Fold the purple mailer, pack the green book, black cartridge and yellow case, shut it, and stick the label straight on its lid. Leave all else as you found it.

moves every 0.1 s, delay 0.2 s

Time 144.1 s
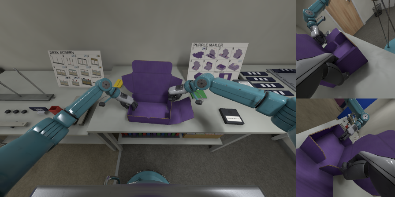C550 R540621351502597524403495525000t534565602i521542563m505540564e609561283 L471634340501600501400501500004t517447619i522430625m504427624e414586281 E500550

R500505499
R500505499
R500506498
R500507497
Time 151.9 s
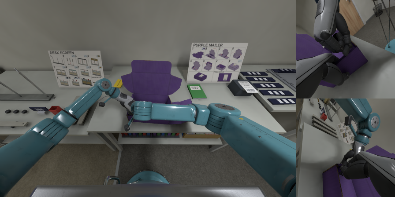C550 R480623328504598519439488578000t534568599i521542563m505540564e566579293 L471634341501600501400501500007t517449619i522428626m504425625e413586281 E500550

Rt499486514 Lt501502500i500497500m500496500
R506515502t499485515 Lt499518503m500495500
R506507502 Lt498528504i499500499m500497500
R504499502t499484515 L499501502t498524504i499502499m500500501
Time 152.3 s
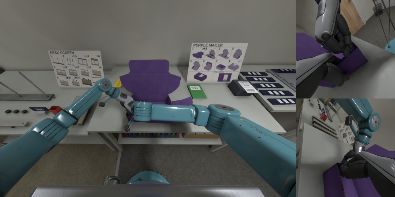C550 R479623328503598519439487578000t535569598i521543563m505540564e566579293 L471634341501600501400501500013t517452620i522425626m504422625e413586281 E500550

R503492501t499484514 Lt499513502i499504499m500503500
R502487500t499485512 Lm500504500
R502482499t499488508 Li500503500m500505500
R511479498t500497501 L500494500500500501500t500501500i500503500m500505500
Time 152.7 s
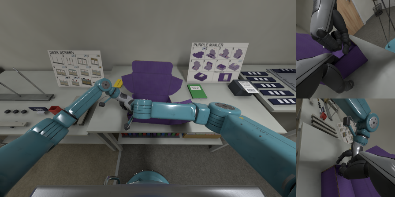C550 R481620328507598517439490579000t534558610i521542563m505540564e566577294 L471634340501600501400501500038t515477624i521426625m504422625e414586281 E500550

R529477497t501509492e528487504 L500485498499500502500i500501500m500505500
R543476496t501512490e541486501 L501476498m500503500
R548476495t501511491e545486497 L501471499
R548478496499500500500t500507493e546487493 L501468500
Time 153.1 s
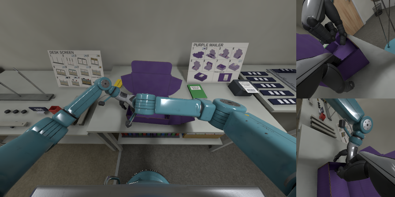C550 R488611327508598517439491579000t534556611i521542563m505540564e575572295 L471630340500600500400500500034t515477624i521429625m504428625e413584282 E500550

R548479498498500501500e547486489 L503469500500498500500
R549481502497499503500e551485483 L508472501500495500500
R550485507495498505500e553483477 L513477503500491499500
R551488511493498507500 L516483504500489499500
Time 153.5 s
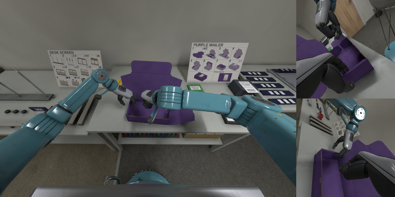C550 R508602325507598516439491579000t535564603i521542563m505540564e595567290 L472617340499600501400499498034t515478624i521429625m504429625e411581284 E500550

R552489513492498508500 L516488504500489500500
R552489513492498508500 L516490503500489500500
R551489512493497508500 L516491503500489500500
R538492509495498506500 L512493503500492500500
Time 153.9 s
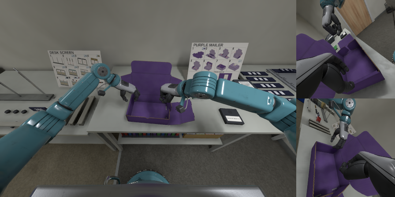C550 R529597329496600507437492577000t535564603i521542563m505540564e615559278 L478610342500600501401500483034t515478624i521429625m504429625e413580286 E500550

R519497504 L506497502
hold
hold
R499500500
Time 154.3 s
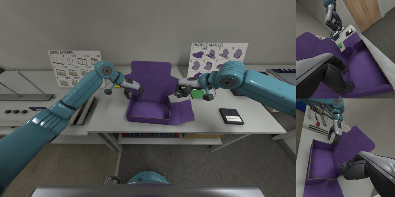C550 R542594332489599501436492576000t535564603i521542563m505540564e621556271 L482608343499600501404499474034t515478624i521429625m504429625e415580287 E500550

hold
hold
L499500499
L499500498
hold
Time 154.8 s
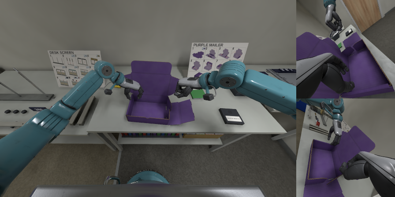C550 R541594332489599501436492576000t535564603i521542563m505540564e621556272 L482608343499600501403500474034t515478624i521429625m504429625e415580286 E500550

hold
hold
Lt506497501i500494501m500499501
Lt531483497i501480500m500488503
Lt549462484i503450490m499455500
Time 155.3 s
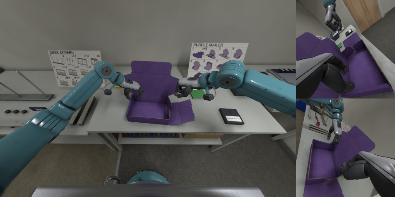C550 R541594332489599501436492576000t535564603i521542563m505540564e621556272 L482608342499600501403500474034t516477624i521428625m504428625e415580286 E500550

Lt546444467i505440477m500435488
Lt518437456i504450473m500435475
Lt491449461i503474481m501460476
Lt487473480i501492493m500489492
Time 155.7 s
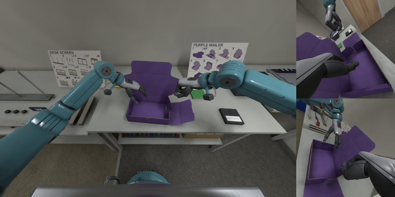C550 R541594332489599501436492576000t535564603i521542563m505540564e621556272 L482608342499600501403500474043t572425596i525368608m504366618e415580286 E500550

Lt492492494i500509507
Lt501507507i498552521m500529518
Lt497518517i495590498m501583510
Lt486528523i495585460m501603469
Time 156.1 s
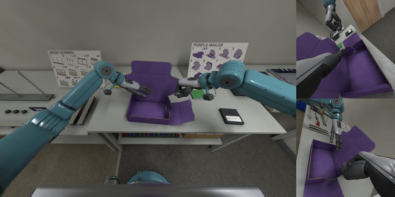C550 R541594332489599501436492576000t535564603i521542563m505540564e621556272 L482608342499600501403500474019t559400577i526374611m504359613e415580286 E500550

Lt477529520i497549444m501577444
hold
Lt487511504
Lt496503500m500500493
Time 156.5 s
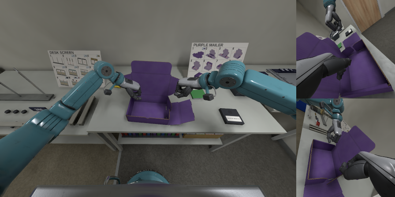C550 R541594332489599501436492576000t535564603i521542563m505540564e621556272 L482608342499600501403500474000t540430602i521458567m505461574e415580286 E500550

Lt498502500m500499494
Rt500499502i500497505m500500501 Lt499501500
Rt499486512i500495528m500498515
Rt492459523i501515554m500513544
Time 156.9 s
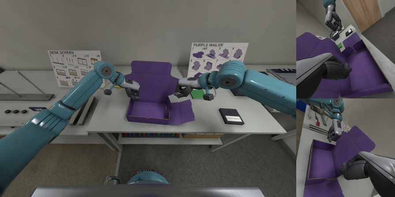C550 R541594332489599501436492576000t535564603i521541564m505540564e621556272 L482608342499600501403500474000t535434602i521458564m505460565e415580286 E500550

Rt483434519i502554557m499547558
Rt486445510i503562538m499559545
Rt487460499i500552508m499549520
Rt493481497m499525503
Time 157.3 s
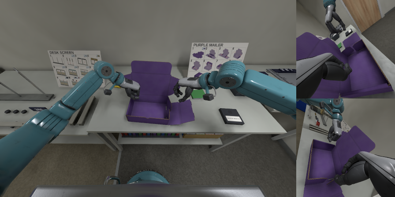C550 R541594332489599501436492576056t522508627i522581628m505575623e621556272 L482608342499600501403500474000t535435602i521458564m505460564e415580286 E500550

Rt495490497i499511497m500515499
hold
Rm500506500
Rm500502500
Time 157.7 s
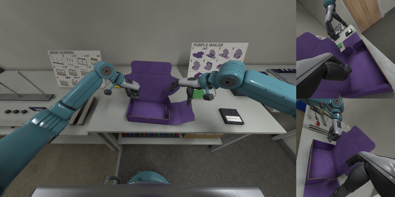C550 R541594332489599501436492576096t516489623i522606624m504604625e621556272 L482608342499600501403500474000t535435602i521458564m505460564e415580286 E500550

Rt500499500
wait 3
R523506498500500502500t500508502i500497501m500497500 L506506498501493501500
R545512495500500504500t500514501i500492501m500491500 L512511497503487501500
R558515494500501505500t500516501i500488501m500488500 L517514495504484502500
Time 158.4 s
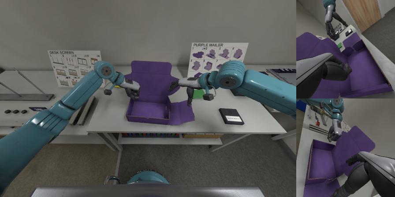C550 R542594332489599501436492576096t515488623i522606624m504606625e623556269 L482608342499600501404500473000t535435602i521458564m505460564e415581286 E500550

R557515494500501505500t500508500i500487500m500488500 L516514496504484502500
R556517495500501505500t499504500i500495500m500495500 L515518497504484502500
R553521495501500505500i500495500m500495500 L515523497504485501500
R539533497501500506500t500507500m500499500 L511533497503489501500
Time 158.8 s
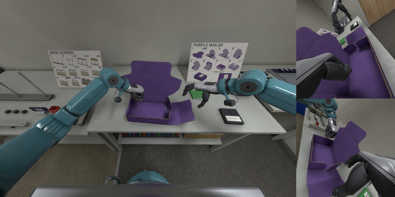C550 R564600329482598501437488577075t516503624i521592625m504593625e632551252 L488614341496600505412499452000t535435602i521458564m505460564e417586282 E500550

R522547498501500508500t500501500i500498500m500498500 L506542498502494500500
R509556499501500509500t500504500i500497500m500498500 L502547500
R504555500501500509500t500498500i499500500e493525505 L501545500
R501536499 L500533499
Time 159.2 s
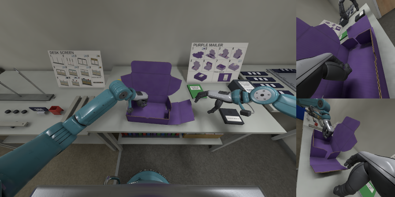C550 R578615328472596502439480577069t515506624i521589625m504591625e633555247 L492628340494600508420500440000t535435602i521458564m505460564e421593277 E500550

R500513500500500502500i500501500 L500520500
L499512500
L500512500
R500500500 L500514500
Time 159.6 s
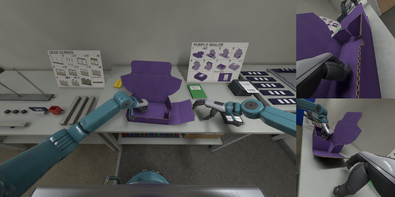C550 R578627328465594503441476577069t515505624i521589625m504589625e632559248 L492640340494599508419500441000t535435602i521458564m505460564e422596274 E500550

L500516500
L498516499t500503503
Lt500504504
hold
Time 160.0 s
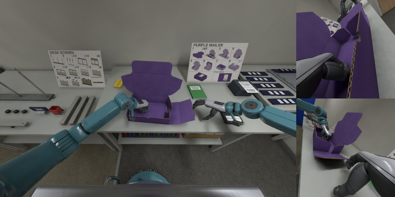C550 R578627328466594503441476577069t515505624i521589625m504589625e632559249 L493642341496599509419503441000t535431598i521457564m505460564e422596274 E500550

Lt499505505
Lt499505506
Lt499506506
Lt499506507
R500500502 Lt499507507
hold
R500501502 Lt498508508
hold
Lt498509509
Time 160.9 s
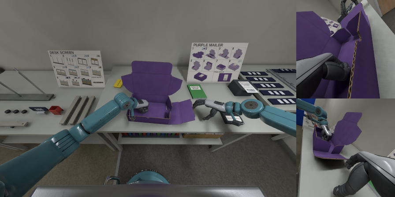C550 R578627329466594503441476577069t515505624i521589625m504589625e631559249 L493642341497600509419503441000t534432598i521457564m505460564e422596275 E500550

hold
R493501502501498501500 Lt498509509
R480502504502496502500 Lt498510510
R472498506502494502500
R470489506502494500500 Lt499511510
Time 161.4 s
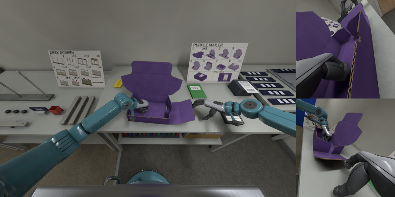C550 R575627329464593503439474575069t515505624i521589625m504589625e631561250 L493642341497600509419503441000t534432599i521457564m505460564e422596275 E500550

R472482506502495498500 Lt499511511
R473479506502495497500
R473479505501495497500 Lt499512511
R472479505501495497500 Lt499512512
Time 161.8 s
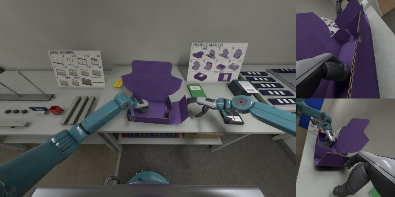C550 R563621331466594504433473569068t515505624i521587626m504589625e629561255 L493641341497600509420503441000t534433599i521458564m505460564e422596274 E500550

R471481506502493495500i501504500 Lt499513512
R469485507502489493500i501505500
R469489509503486491500i501505500 Lt499514513
R470493510503484490500i501504500e481500532
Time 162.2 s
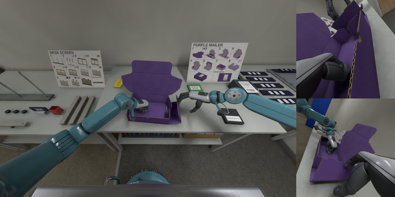C550 R552613333472596503424476561069t515505624i521588626m504589625e626560262 L493641341497600509420503441000t534433599i521458564m505460564e422596274 E500550

R474497509502484490500i500500499 Lt499515513
R477500509501485490500i500499500 Lt499515514
R479503508501487491500
R480506508501488491500i500499500 Lt499516514
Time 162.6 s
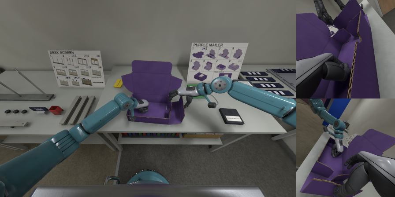C550 R542611336486599501410487542071t515503624i522590625m504589625e618560275 L493641341497600510420504441000t534433600i521458564m505460564e422596274 E500550

R482509507500489492500
R483512507499490493500t500502500 Lt499517514
R485515506500490495500t500503500
R488517506500490497500 Lt500517515
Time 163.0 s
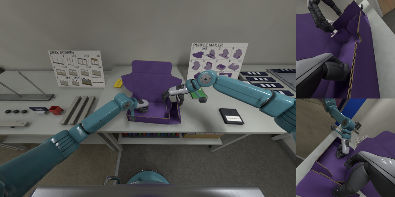C550 R534614339497600500404497527072t516502624i521589625m504589625e609561284 L493641341498599510420504441000t534433600i521458564m505460564e422596274 E500550

R492515505500493499500t499504500 Lt500518515
hold
R499503502
Lt500518515
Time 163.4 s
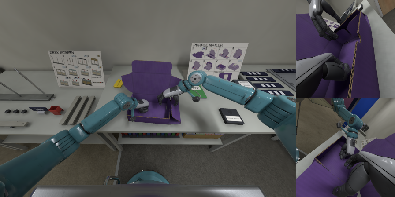C550 R531619340500600500401500517070t516504624i521589625m504589625e603563287 L493641341498599510420504441000t534434601i521458564m505460564e422596274 E500550

L494517497
R499503502500499500500i500496500m500497500
R497508503500496500500i500490500m500492500 Lt500519515
R495513504500493500500t499501500i500487500m500488500
R495517504500494501500i500487500m500488500 Lt501519515
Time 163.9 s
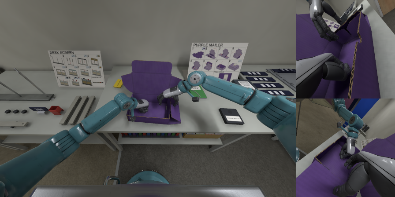C550 R531620340500600500401500515066t516504624i521585625m504586625e602564288 L493641341498599510420504441000t534434601i521458564m505460564e422596274 E500550

R496519503i500488500m500488500
R498519502i500488500m500488500 Lt501520515
R500515502500500500500t498505500i500499500m500498500
R502514501t498514500i499497499m500500499
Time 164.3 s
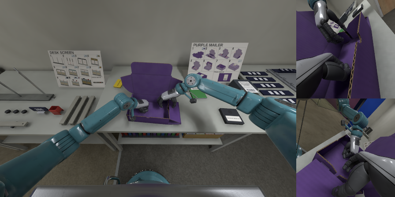C550 R529626341500600500401500510053t517502624i521570625m504571625e599567289 L493641341498599510420504441000t534434601i521458564m505460564e422596274 E500550

R503513501t499526498i499492497m500497498
R504511501t501535495i499483495m500492497
R504509501t502532494i500483495m500490497 Lt501520516
R505508500t502524494i500486496m500489498
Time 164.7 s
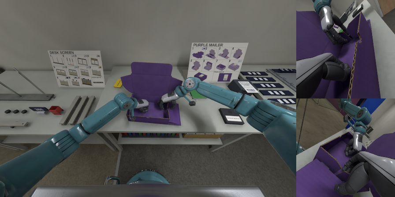C550 R531631341500600500401500510027t516522623i521561623m504567623e598569288 L493641341498599510420504441000t534434601i521458564m505460564e422596274 E500550

R506507500t501514496i500490498m500490499e503499498 Lt501521516
R507508500t500510497i499489497m500492499
R509507500t500507498i499487497m500494500
R510507500t499503500i499488497
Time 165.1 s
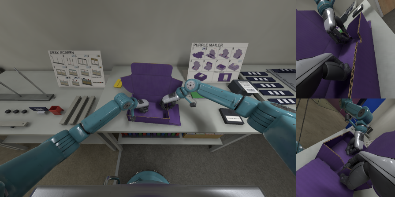C550 R532632341499600500400499510000t518541619i521555623m504555622e599569287 L494641341498599510420504441000t534434602i521458564m505460564e422596274 E500550

R510507500t499496502i500491498m500498501 Lt501522515
Rt498491503i500494498m500500501 L494518497498500505500
R509508501t498488504i500495499m500500501
Rt498485505i499496499m500501501
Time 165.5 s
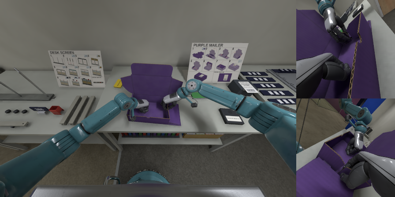C550 R533632341499600500401498510000t518542619i521556625m504555624e600569287 L494641341498599510420504441000t534434601i521458564m505460564e423596274 E500550

R509507500t497484505i499497499
R509507500t497483505i499497499m500501500 Lt501522515
Rt498482505i500498499
hold
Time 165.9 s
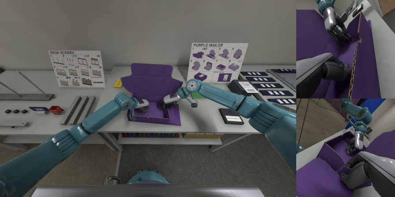C550 R533632340499600500401498510000t517543619i521557625m504557625e600569287 L494641341498599510420504441000t534434601i521458564m505460564e423596275 E500550

Rt498481505 Lt501521514
Ri500497499m500499500
hold
Rm500499500
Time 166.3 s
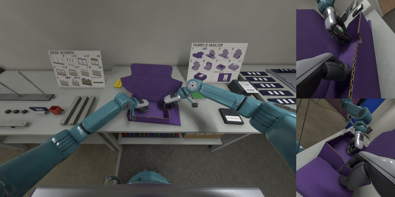C550 R534632341499600500401499510010t517534622i521559626m504559625e600569287 L494641341497599510420504441000t534435601i521458564m505460564e423596275 E500550

Rt499498501i499493498m500497499
Rt500508498i499486495m500493497
Rt501519494i499480492m501490495
Rt502521493i499479491m501489495
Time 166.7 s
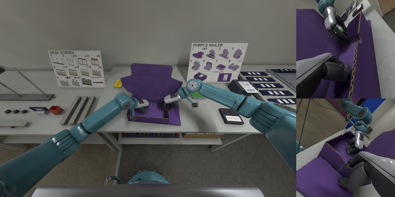C550 R534632341499600500401499510012t516532622i521559626m504559625e600569287 L494641341497599510420504441000t534435601i521458564m505460564e423596275 E500550

Rt502521493i498480492m501489496
Ri496481492m500490496 Lt501520515
Rt500513495
R505507500m500491496
